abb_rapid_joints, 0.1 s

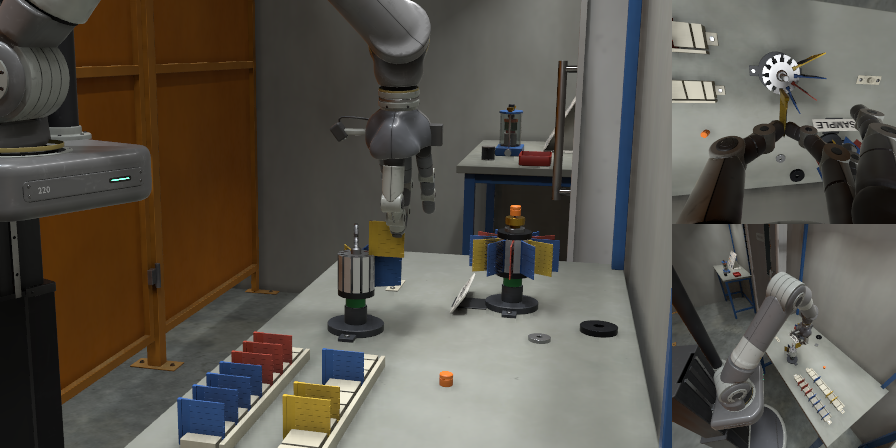R joints -23 34 23 104 -21 50 -78, 448 394 1040, -6 12 -99, -39 91 13, 0, tips 0 -11 175, 30 95 176, 0 9 177, -30 97 176. Torso joints 871. Base. Camera 1180 -692 1296, -61 77 -20, 79 62 0
MoveAbsJ [-23.3,33.8,23.5,103.5,-21.2,50.2,-77.6], vmax, fine, tool0;
g_MoveTo 0.0;
Set_thumb [0.0,-10.6,174.8];
Set_index [30.3,95.2,176.0];
Set_middle [0.0,9.1,177.3];
Set_ring [-30.3,97.4,175.6];
Set_torso [871.4];
Set_base [0.0,0.0,0.0];

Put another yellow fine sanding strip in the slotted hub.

MoveAbsJ [-23.3,34.3,23.3,103.8,-21.2,49.2,-77.3], vmax, fine, tool0;
Set_thumb [0.0,6.4,166.8];
Set_index [30.3,95.7,176.1];
Set_middle [0.0,-17.1,163.1];
Set_ring [-30.3,97.1,175.8];
